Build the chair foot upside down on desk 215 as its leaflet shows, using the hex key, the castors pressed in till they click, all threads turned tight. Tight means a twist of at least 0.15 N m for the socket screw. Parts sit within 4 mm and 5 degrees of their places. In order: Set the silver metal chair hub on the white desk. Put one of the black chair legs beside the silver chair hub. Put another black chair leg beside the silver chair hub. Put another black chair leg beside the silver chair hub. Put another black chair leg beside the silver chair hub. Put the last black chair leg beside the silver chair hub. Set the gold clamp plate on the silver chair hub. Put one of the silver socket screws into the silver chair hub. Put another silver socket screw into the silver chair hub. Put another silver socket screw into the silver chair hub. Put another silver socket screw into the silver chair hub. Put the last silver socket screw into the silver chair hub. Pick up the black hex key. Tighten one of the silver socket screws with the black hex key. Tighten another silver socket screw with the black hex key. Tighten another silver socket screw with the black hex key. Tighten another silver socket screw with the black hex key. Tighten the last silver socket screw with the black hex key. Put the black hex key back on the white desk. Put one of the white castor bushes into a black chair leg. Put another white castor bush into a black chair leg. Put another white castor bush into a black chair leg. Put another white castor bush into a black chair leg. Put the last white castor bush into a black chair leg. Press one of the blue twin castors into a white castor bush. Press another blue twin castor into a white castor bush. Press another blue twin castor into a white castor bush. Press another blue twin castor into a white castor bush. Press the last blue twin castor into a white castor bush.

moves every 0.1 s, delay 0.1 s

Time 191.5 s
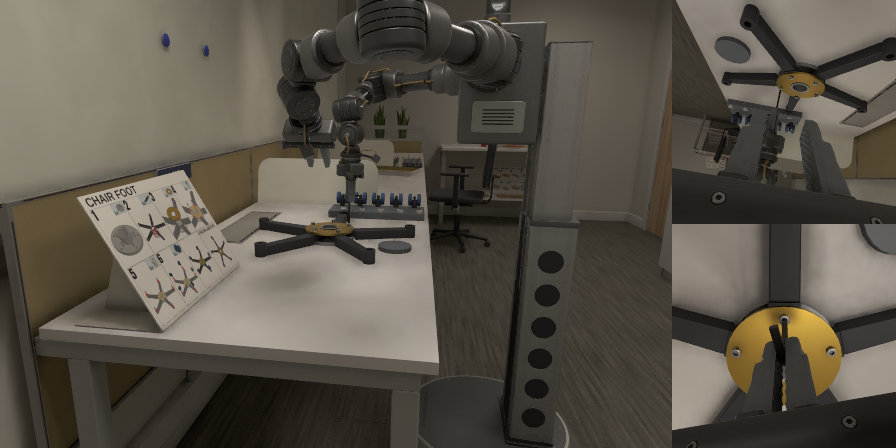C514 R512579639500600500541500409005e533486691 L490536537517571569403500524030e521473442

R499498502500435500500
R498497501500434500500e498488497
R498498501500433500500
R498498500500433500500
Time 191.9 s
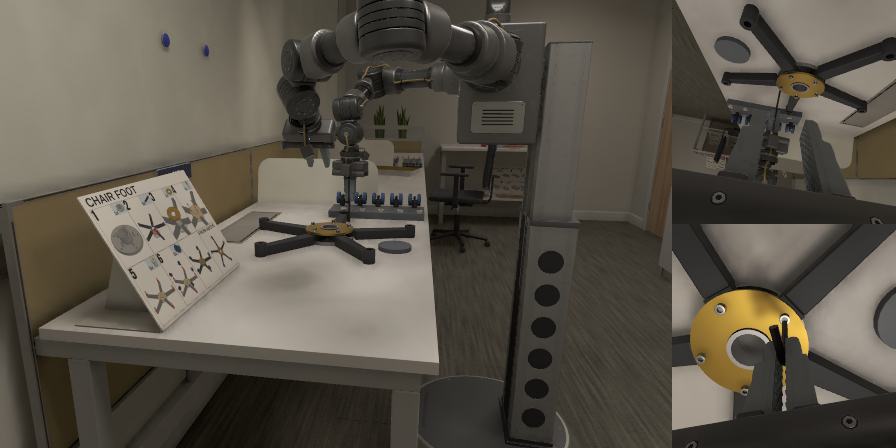C514 R512578640500600499595500469005e532482690 L490536537517571569403500524030e521473442

R498498500500433500500
R498497500500432500500
R498498499500433500500
R499498498500432500500
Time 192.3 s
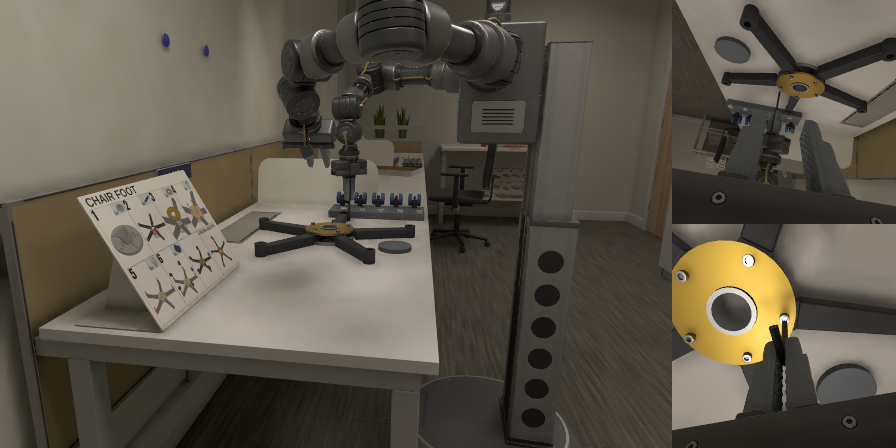C514 R511578640501600500585500553005e531478689 L490537537517571569403500524030e521473442

R499498498500433500500
R499498498500433500500e496486492
R500498498500433500500
R500497498500432500500
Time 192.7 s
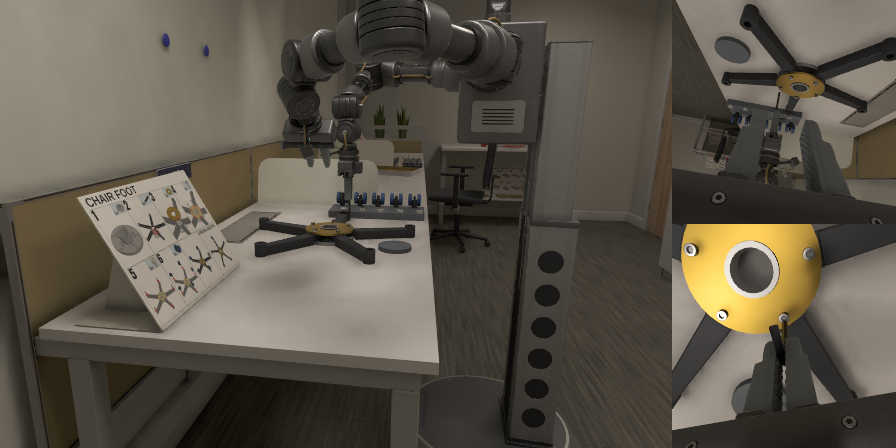C514 R510577639501600500514500599005e530474686 L490536537517571569403500524030e521473442

R501498498500432500500
R501497498500432500500
R502498499500432500500e500496499
R502498499500433500500
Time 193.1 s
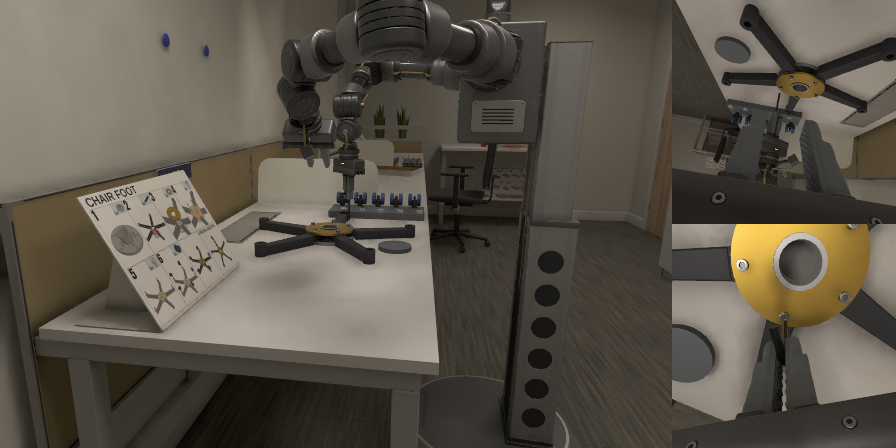C514 R511576638500600501432500573005e529470683 L490537537517571569403500524030e521473442

R502498500500433500500e501501502
R502497500500433500500
R503498500500432499500
R502498500500433500500
